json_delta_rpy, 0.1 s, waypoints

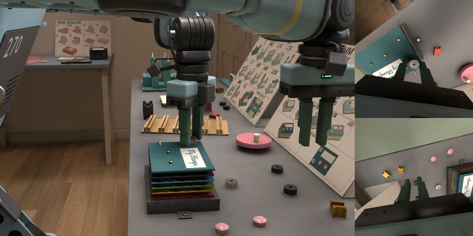R 636 -276 144, 0 -1 -100, -100 0 0, 18. L 460 -100 94, 0 -1 -100, 68 73 -1, 33. Base. Camera 343 -842 348, 11 96 -27, 99 -12 0

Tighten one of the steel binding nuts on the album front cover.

{"right": {"position": {"x": -0.1, "y": 0.1, "z": 0.0}, "rotation": {"roll": 0.4, "pitch": -0.2, "yaw": -0.7}}, "left": {"position": {"x": 0.5, "y": 0.3, "z": -0.2}, "rotation": {"roll": 0.0, "pitch": 0.1, "yaw": 15.7}}, "base": {"forward": 0.4, "left": 0.4, "turn_left": 0.0}}
